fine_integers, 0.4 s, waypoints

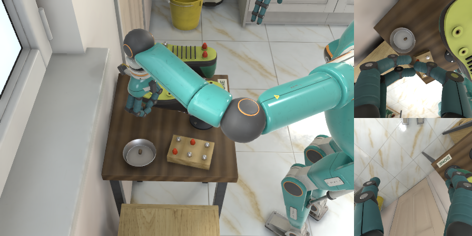R 420 -17 260, 0 0 -100, 0 100 0, 126, tips 0 -75 146, 12 74 147, -12 74 147. L 462 540 193, -1 -1 -100, 0 -100 1, 0, tips 0 10 130, 12 -11 132, -12 -2 128. Base. Camera -38 994 971, 41 -48 -77, -76 -65 1
42019,-1651,25992,-18,-31390,-13,12610,0,-7490,14558,1151,7364,14673,-1152,7364,14674,46191,54025,19286,31326,-71,-117,0,0,974,13046,1152,-1067,13172,-1152,-202,12833,0,0,0

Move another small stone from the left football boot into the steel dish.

42022,-1645,25990,-18,-31387,-5,12610,0,-7487,14560,1152,7360,14675,-1151,7360,14675,47247,58792,12466,30848,6061,46,0,0,575,12747,1151,-297,12787,-1152,-297,12882,-6,-5,1
